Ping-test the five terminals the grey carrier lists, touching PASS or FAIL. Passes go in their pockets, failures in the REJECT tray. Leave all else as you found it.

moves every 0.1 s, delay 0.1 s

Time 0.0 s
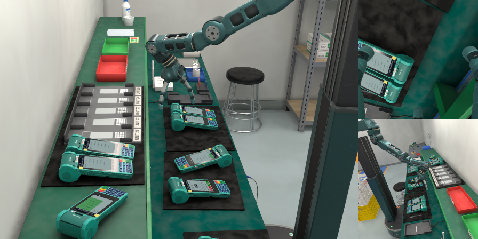C526 R497684665500600500400500506148t500416653i573542653m427542653e536604641

hold
Rt500508503i497498502m503498502
Rt500538510i483490507m517490507
Rt500570507i464479510m536479510
Rt500591489i454473507m546473507
Rt500577476i459476502m541476502
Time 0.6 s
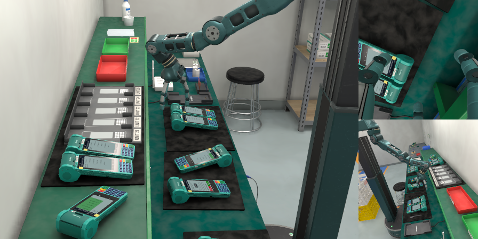C526 R497684665500600500400500506080t500470663i549529661m451529661e536604641

Rt500544479i475485499m525485499
Ri495497500m505497500
Rt500505496i499499499m501499499
Rt500494504i495497492m505497492
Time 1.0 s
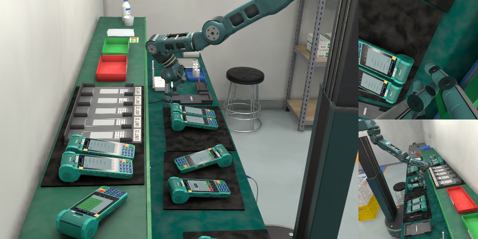C526 R497684665500600500400500506035t500530640i520512662m480512662e536604641

Rt500484509i491495474m509495474
Rt500472514i498499457m502499457
Rt500479509i504502463m496502463
Rt500480509i505503475m495503475
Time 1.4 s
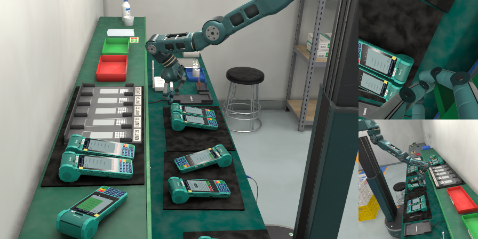C526 R497684665500600500400500506019t500520643i514508632m486508632e536604641

Ri503502492m497502492
Rt500495501i502501496m498501496
hold
R505504505501496500500
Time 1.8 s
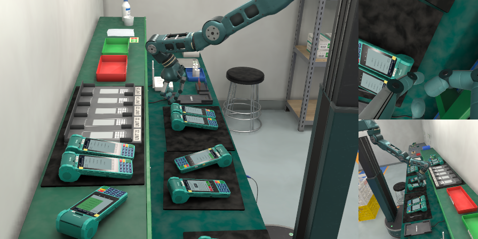C526 R497684665500600500400500506010t500501653i517510614m483510614e536604641

R513509514502490501500
R523516524504483503500
R532521532506477504500
R539523535509473505500
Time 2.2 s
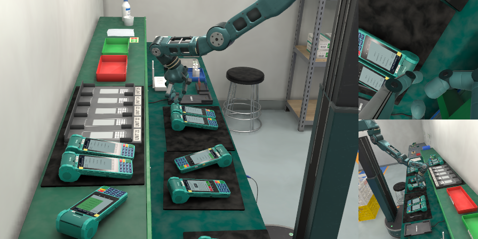C526 R503689673497600503401497488009t500500653i517510613m483510613e547616639

R541524534510471506500
R536524526510474506500
R524523516508479505500
R513517507506486504500
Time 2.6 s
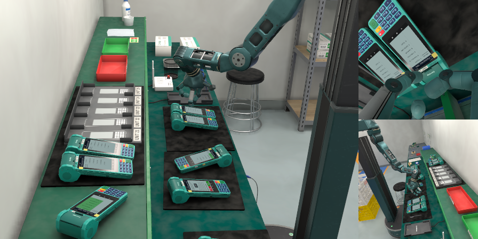C526 R519699686485598512413493451010t500500653i517510613m483510613e567630634

R504508503503494502500
hold
R499500500500500500500
hold
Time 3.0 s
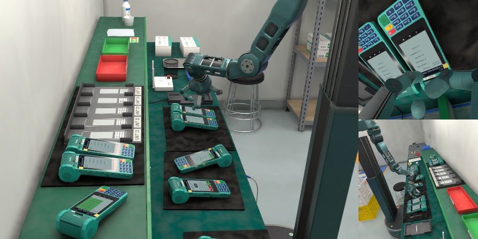C526 R520702687482597514418493443010t500500653i517510613m483510613e570631632

hold
R499504500
R497509501
R495512503
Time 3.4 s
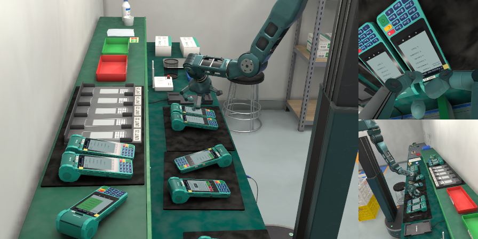C526 R520704687482597514418493443010t500500653i517510613m483510613e569631633

R495513504
R495512504
R496510503
R497508502
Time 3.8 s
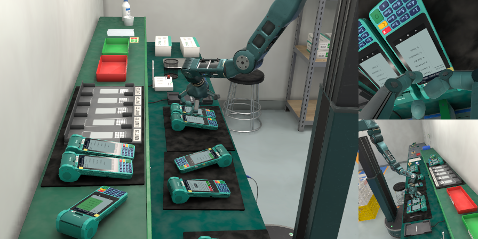C526 R518709689482597514418493443010t500500653i517510613m483510613e565628636

R498507501
R499507500
R499506499
R499504500
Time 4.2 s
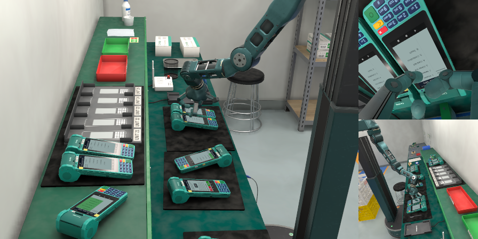C526 R517712689482597514418493443010t500500652i517510613m483510613e563627637

hold
hold
hold
hold
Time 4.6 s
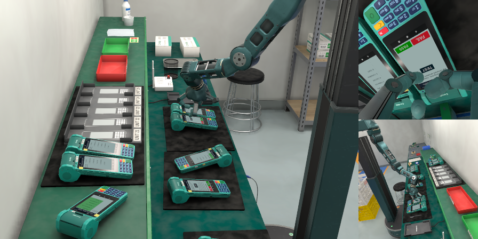C526 R517712689481597515418493443010t500501652i517510613m483510613e563627637

Rt500498501
R500499499
R501495498t500497502
R505495492t500499501
R508498485
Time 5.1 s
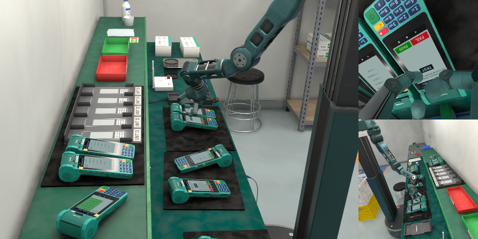C526 R518711689481597514418493443010t500499653i517510613m483510613e565628635

R507502488t500501499
R502504495
R499506500
R498506501
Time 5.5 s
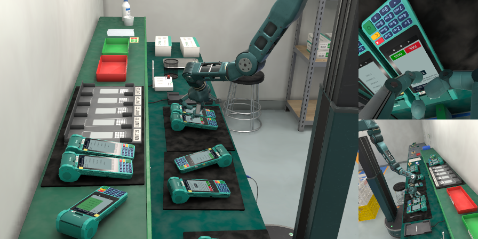C526 R520711685481597515418493443009t500500653i517510613m483510613e567630633

hold
Rt500499501
R499502499
Rt500498502
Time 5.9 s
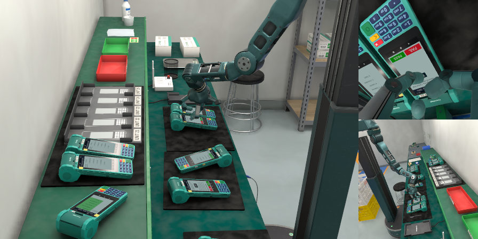C526 R520712685482597515418493443010t500502651i517510613m483510613e567629633

R500501500t500497502
R501496500500499500500
R501488502500497499500
R499479511501490499500
R497474522502481499500t500501500
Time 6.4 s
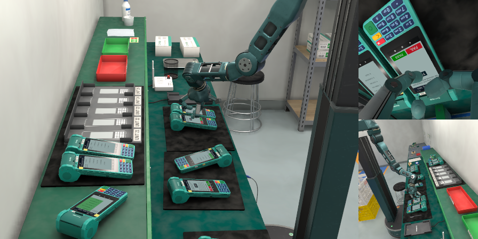C526 R519709685482597514420494440010t500499653i517510613m483510613e569631633

R497479536504474499500
R497488546505471500500t500501499
R498497548506471501500
R499503544506473502500
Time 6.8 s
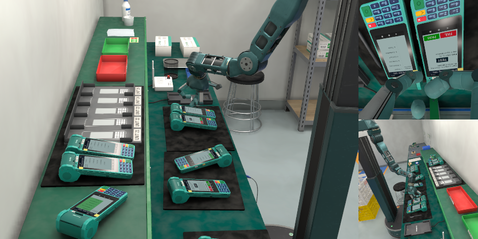C526 R518702701477597511448498414009t500500653i517510613m483510613e570629639

R500509531506477502500
R501512517504482502500
R501509506502490502500
hold
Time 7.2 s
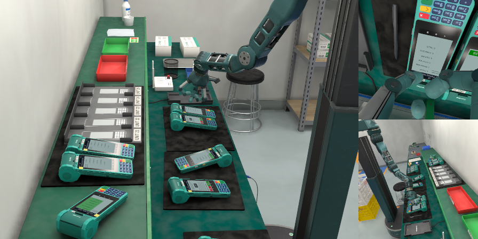C526 R518705713472595509477503403009t500500652i517510613m483510613e571628644

hold
R499501499
hold
hold
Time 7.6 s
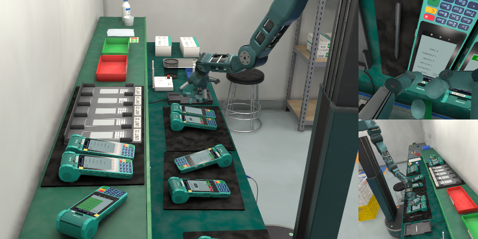C526 R518706713471595510477503403009t500500652i517510613m483510613e571628644

hold
hold
R500500500
hold
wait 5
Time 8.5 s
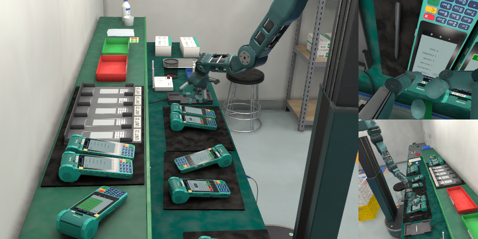C526 R518706713471595510477503403009t500500652i517510613m483510613e571628644

hold
hold
R499507501
R498514502500499499500
R497514502
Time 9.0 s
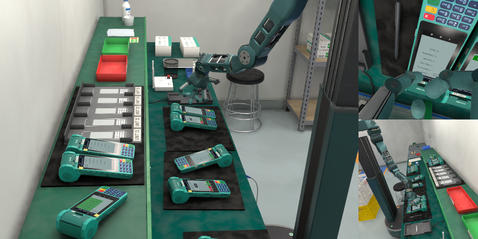C526 R518708713471595510477503403009t500500652i517510613m483510613e569626646

R498509501
R499506500
R500505499
R500503499
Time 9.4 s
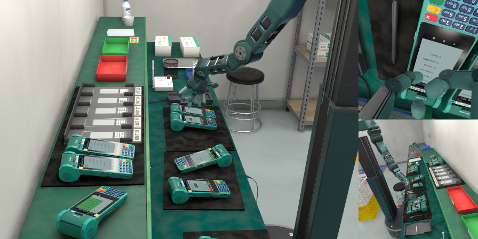C526 R517712714472595510478503402010t500500652i517510613m483510613e567624648

R500502499t500499501
R500498500500500500500
R502495498
R505496492
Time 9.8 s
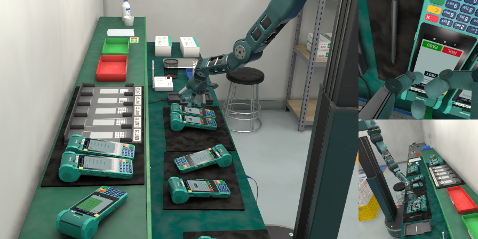C526 R517711713471595510478503402009t500500652i517510613m483510613e568625647

R508499485
R506501487
R502503494
R498505500
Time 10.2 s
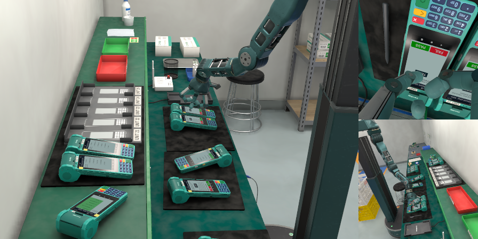C526 R519711709472595510478503402009t500500653i517510613m483510613e572629642

R498506501
R499504501
hold
hold
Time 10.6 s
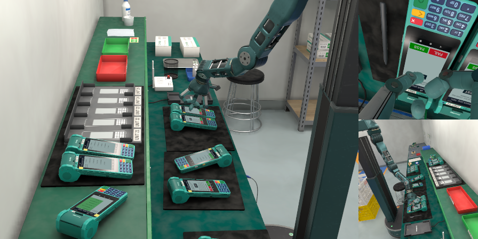C526 R519712709471595510478504402011t500502651i517510613m483510613e571628643

R501496499
R502489498t500497502
R504481492500500498500
R507476481499500496500t500500499
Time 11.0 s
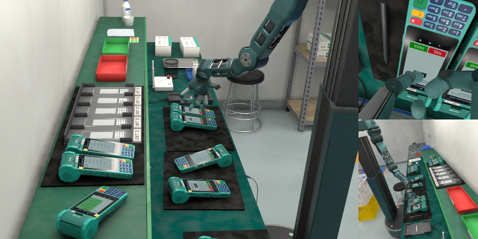C526 R519709709472595510478504402010t500500653i517510613m483510613e574630640

R512479465496499494500t500501499
R516489454494498493500
R516506458493497494500
R513518470494497496500
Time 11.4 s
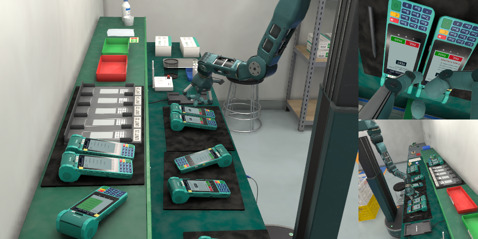C526 R525703693480598504480500402009t500500652i517510613m483510613e581635629

R507516485496498498500
R502507496498499499500
hold
hold
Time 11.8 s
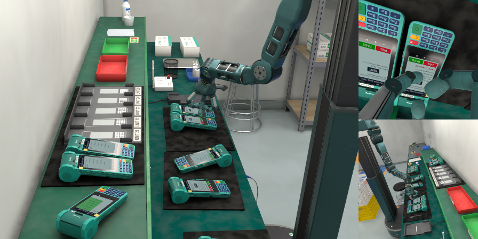C526 R528708688483599499483496402010t500500652i517510613m483510613e582635628

R504504494
R507509490500499500500
R508511488
R507510490
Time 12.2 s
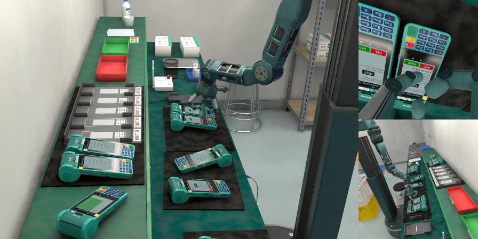C526 R529710685483599499483496401010t500500652i517510613m483510613e584636625

R504509494
R500508498
R498506500
R499506500
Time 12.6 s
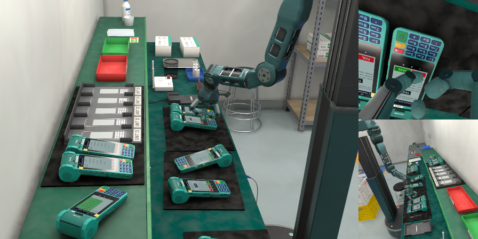C526 R531714683483599499483496401010t500500652i517510613m483510613e585636625

hold
Rt500499501
R500502499
Rt500498502
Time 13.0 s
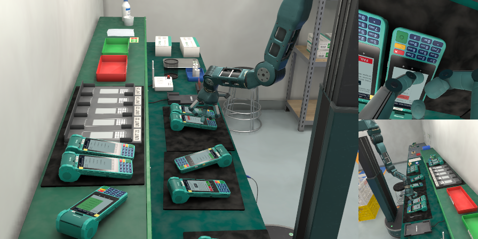C526 R531714683483598499484496401011t500502651i517510613m483510613e585636625

R500500500t500497502
R501492501
R501482506501501501500t500496502
R498472521503502503500t500499500
R495468537505503505500t500501499
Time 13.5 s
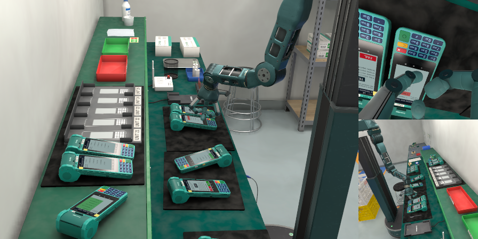C526 R531709685482598500483497402010t500499653i517510613m483510613e585637625

R494479550506503506500
R494495554506502506500
R496510544504501505500
R499518528502500504500
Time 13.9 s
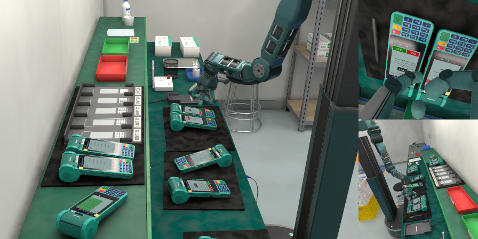C526 R528703705474596508479503402009t500500652i517510613m483510613e580633635

R501514512
R501505503
hold
hold
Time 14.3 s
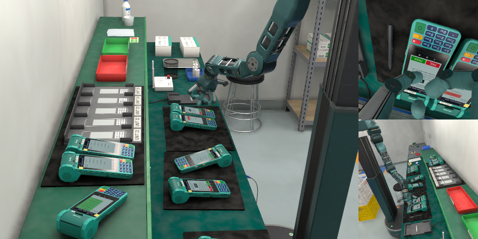C526 R528707711471595509479503402009t500500652i517510613m483510613e579632638

hold
hold
hold
hold
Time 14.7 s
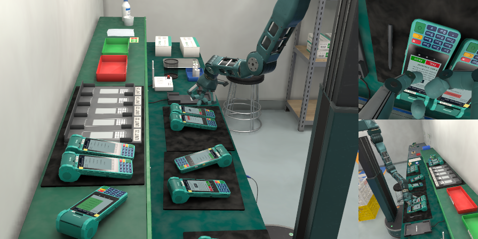C526 R528708711471595509479503402009t500500652i517510613m483510613e579632638

hold
R505509504
R510517508
R507516507
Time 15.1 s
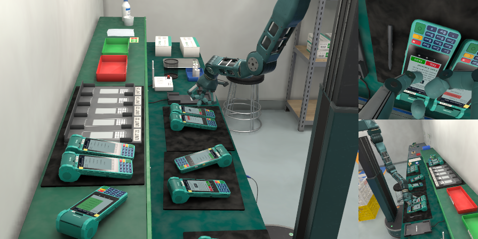C526 R529710711471595509480503402009t500500652i517510613m483510613e579631640

R502510503
R499507500
R499505500
R499503499
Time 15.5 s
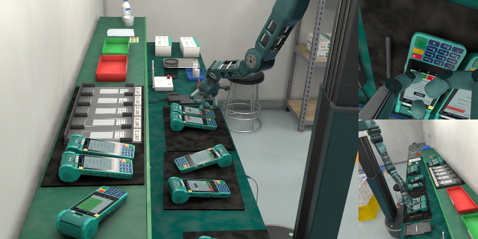C526 R530714713471595509479503402010t500501652i517510613m483510613e577630643

Rt500499501
hold
hold
Rt500497502
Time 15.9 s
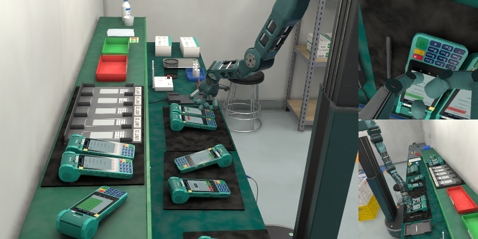C526 R530714713471595509479503402011t500502651i517510613m483510613e577630643

hold
hold
R502496499t500496503
R504490499501501499500
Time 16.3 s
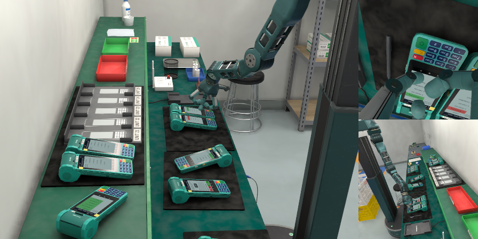C526 R530714713471595509479503402009t500500653i517510613m483510613e578630642

R507482496504505499500t500499501
R512478489506509498500t500501499
R524488478507513497500
R533502470508516497500t500501499
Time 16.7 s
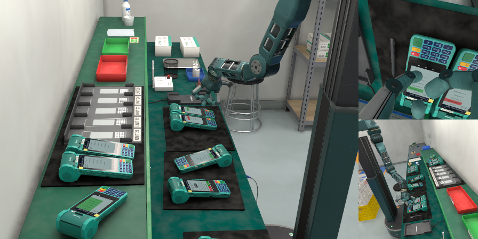C526 R536707709475595520468511406010t500499653i517510613m483510613e584635631

R533519470507515498500
R526530475504512499500
R516531485502507500500
R506525495501503500500
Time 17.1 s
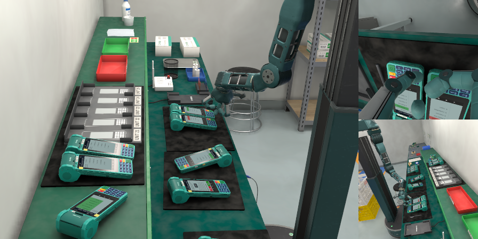C526 R548717699481593530452518414010t500500653i517510613m483510613e590637622

R499514502500501500500
R497504505
R494499507
R492498508
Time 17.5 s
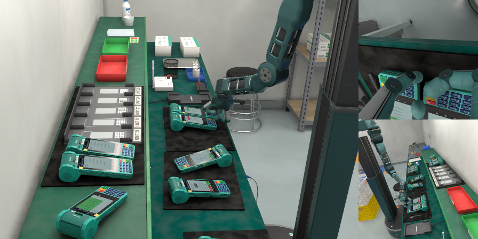C526 R547721700482594530452518414009t500500653i517510613m483510613e587637625

R490498509
R489498508
R492498505
Rt500501499
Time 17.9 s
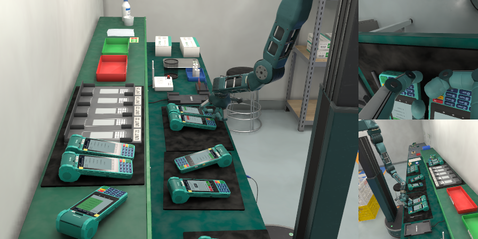C526 R544720703482594530452518414010t500499653i517510613m483510613e584636629

R498499501
hold
hold
hold
R502492498
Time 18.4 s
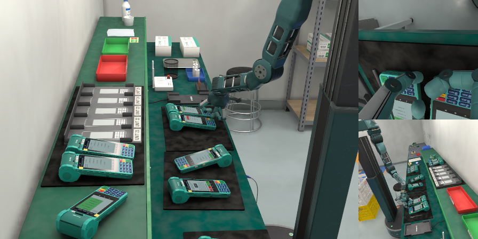C526 R543720703482593530452518414010t500500652i517510613m483510613e584636629

R502482495
R500470487500500498500
R496463477501498495500
R492464464500495493500
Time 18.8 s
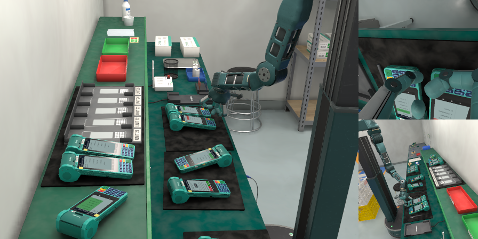C526 R543710700483594531452520414010t500500652i517510613m483510613e589637622

R489469454498492491500
R488477447497490490500
R489485443495489491500
R490492441494489491500
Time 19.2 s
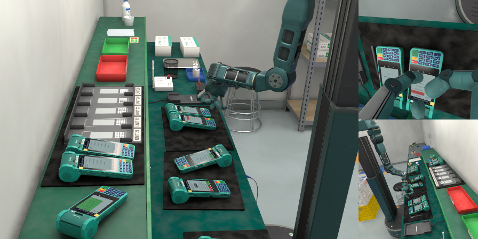C526 R540699683491595528464523410010t500500652i517510613m483510613e594638616

R490495440493488491500
R491498440493487492500
R491499440493487492500
R491500439493487492500
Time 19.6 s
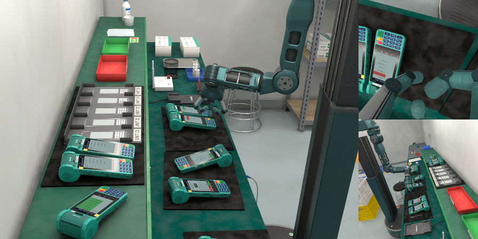C526 R536696654500598519485518403010t500500652i517510613m483510613e598638613

R491500439493487493500
R492501439493486493500
R492502439493486493500
R493508440493486493500
